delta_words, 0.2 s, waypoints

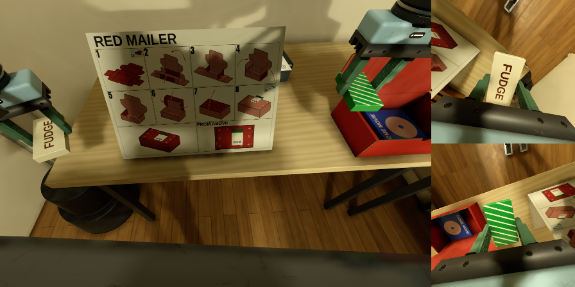R 277 225 288, 0 100 1, -100 0 2, 50. L -347 296 227, 0 100 1, -87 0 -49, 55. Base. Head 2 56. Camera 1241, 0 83 56, 100 0 0

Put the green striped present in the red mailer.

R right 0 tipaway 0 close 1 L right 0 ccw 1 close 2 B503465504 E498498
